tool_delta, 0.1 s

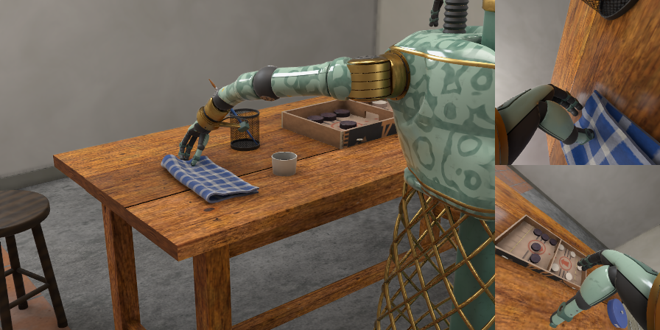R 491 256 1683, 0 100 -1, -28 1 96, 81, tips 13 -10 103, 18 89 104, 3 90 105. L -159 565 1576, -33 91 -24, 51 -4 -86, 36, tips 12 -15 105, 17 -65 106, 3 -62 106. Camera 580, -1 35 94, 100 2 0

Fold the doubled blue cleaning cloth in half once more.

R500500500500500500500 L500504501500500500490t501495500i501506500m500506500
